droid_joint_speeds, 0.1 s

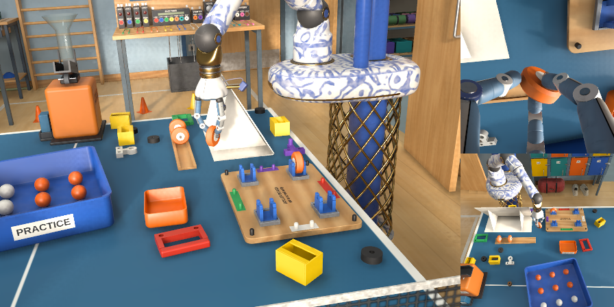R joints -40 53 4 77 -4 50 -10, 478 375 133, 0 -1 -100, 58 81 0, 26, tips 0 -30 147, 15 6 149, -16 6 149. Torso joints 590. Base. Camera 620 1656 566, -13 -92 -37, -99 16 -5

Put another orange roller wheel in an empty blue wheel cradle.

[-0.28, 0.22, 0.28, -0.46, -0.30, 0.28, -0.71, 0.92, 0.000, 0.000, 0.000, 0.000, 0.000, 0.000, 0.000, 0.000, 0.000, 0.000, 0.000, 0.000, 0.00]
